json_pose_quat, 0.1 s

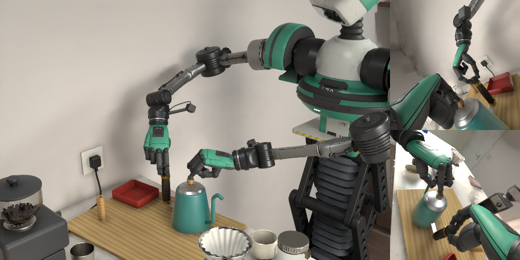R 455 -332 164, -1 0 -100, 70 72 -1, 16, tips 15 31 124, 24 63 126, 6 60 125, -10 42 56, -22 42 51. L 440 -219 172, 44 -48 -76, -51 56 -65, 0, tips 21 -44 80, 17 -50 125, 6 -44 75, -10 -40 66, -22 -39 60. Base. Camera 1292 696 811, -64 -68 -37, -72 69 -1
{"right": {"position": [0.455, -0.332, 0.164], "rotation": [0.003, -0.375, -0.927, 0.003], "gripper": 0.016, "thumb": [0.015, 0.031, 0.124], "index": [0.024, 0.063, 0.126], "middle": [0.006, 0.060, 0.125], "ring": [-0.010, 0.042, 0.056], "little": [-0.022, 0.042, 0.051]}, "left": {"position": [0.440, -0.219, 0.172], "rotation": [0.126, -0.339, 0.875, -0.321], "gripper": 0.000, "thumb": [0.021, -0.044, 0.080], "index": [0.017, -0.050, 0.125], "middle": [0.006, -0.044, 0.075], "ring": [-0.010, -0.040, 0.066], "little": [-0.022, -0.039, 0.060]}, "base": [0.000, 0.000, 0.000]}

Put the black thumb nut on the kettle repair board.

{"right": {"position": [0.458, -0.332, 0.165], "rotation": [0.002, -0.166, -0.986, 0.000], "gripper": 0.001, "thumb": [0.016, 0.046, 0.119], "index": [0.022, 0.053, 0.122], "middle": [0.005, 0.053, 0.121], "ring": [-0.010, 0.043, 0.055], "little": [-0.021, 0.042, 0.051]}, "left": {"position": [0.441, -0.219, 0.164], "rotation": [0.125, -0.340, 0.877, -0.317], "thumb": [0.021, -0.045, 0.080], "index": [0.017, -0.050, 0.124], "middle": [0.006, -0.043, 0.075], "ring": [-0.010, -0.040, 0.067], "little": [-0.022, -0.039, 0.059]}}
